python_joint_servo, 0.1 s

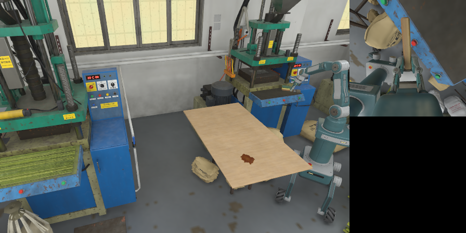R joints 132 17 107 22 47 -69, -277 -409 191, 7 -34 -94, -97 -22 1, 15. Base. Camera 2118 -331 1147, -73 -45 -52, -52 85 0
arm.servo_j([2.309, 0.293, 1.861, 0.391, 0.814, -1.210])
arm.gripper.move(0.015)
base.move(0.000, 0.000, 0.000)

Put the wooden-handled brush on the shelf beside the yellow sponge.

arm.gripper.move(0.000)
